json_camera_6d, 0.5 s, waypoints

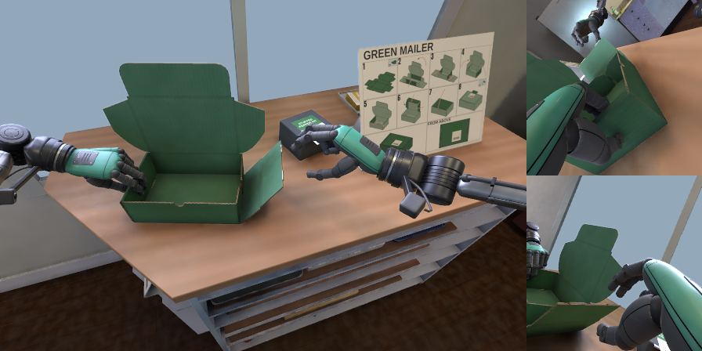R 85 -31 485, -72 23 65, -45 -87 -19, 47, tips 15 17 124, 24 80 126, 6 78 125, -10 40 65, -21 39 59. L -292 35 562, 40 52 75, -92 22 34, 3, tips 14 -39 122, 21 -57 124, 5 -57 124, -10 -43 56, -22 -42 51. Base. Head 0 42. Camera 476, 0 -69 -72
{"right": {"position": [0.085, -0.031, 0.485], "rotation": [-0.524, 0.428, -0.736, -0.451, -0.873, -0.187], "gripper": 0.047, "thumb": [0.015, 0.017, 0.124], "index": [0.024, 0.080, 0.126], "middle": [0.006, 0.078, 0.125], "ring": [-0.010, 0.040, 0.065], "little": [-0.021, 0.039, 0.059]}, "left": {"position": [-0.292, 0.035, 0.562], "rotation": [-0.012, 0.826, -0.564, -0.915, 0.218, 0.338], "gripper": 0.003, "thumb": [0.014, -0.039, 0.122], "index": [0.021, -0.057, 0.124], "middle": [0.005, -0.057, 0.124], "ring": [-0.010, -0.043, 0.056], "little": [-0.022, -0.042, 0.051]}, "base": [0.000, 0.000, 0.000], "head": [-0.001, 0.733]}

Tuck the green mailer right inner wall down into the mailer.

{"right": {"position": [0.083, 0.031, 0.534], "rotation": [-0.364, 0.670, -0.647, -0.498, -0.727, -0.473], "gripper": 0.052, "thumb": [0.015, 0.014, 0.124], "index": [0.024, 0.080, 0.126], "middle": [0.006, 0.081, 0.125], "ring": [-0.010, 0.040, 0.066], "little": [-0.020, 0.039, 0.060]}, "left": {"position": [-0.291, 0.041, 0.566], "rotation": [-0.014, 0.817, -0.576, -0.915, 0.222, 0.338], "gripper": 0.001, "thumb": [0.018, -0.064, 0.111], "index": [0.020, -0.039, 0.115], "middle": [0.005, -0.036, 0.109], "ring": [-0.010, -0.043, 0.056], "little": [-0.021, -0.041, 0.052]}, "base": [0.000, 0.000, 0.000], "head": [-0.002, 0.731]}
